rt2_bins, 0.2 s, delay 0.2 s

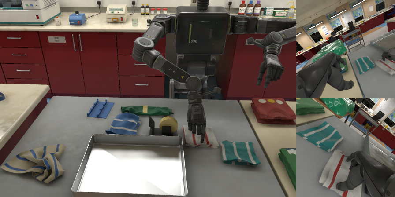R 607 -54 816, 0 10 -100, 100 0 0, 54, tips 15 0 124, 15 94 124, 6 44 74, -10 41 66, -21 39 59. L 512 208 1021, 33 -26 -91, -94 0 -34, 39, tips 15 -10 125, 15 -84 126, 6 -43 75, -10 -40 66, -21 -39 59. Base. Camera 1500 -255 1520, -86 -3 -51, -3 100 0

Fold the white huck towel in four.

0 139 128 128 128 128 128 116 128 128 128 128 128 129 128 128 128 128 128 128 128 128 128 128 128 128 128 128 128 152 128 128 128 128 128 128 128 128 128 128 128 128 128 128 128 128 128 128
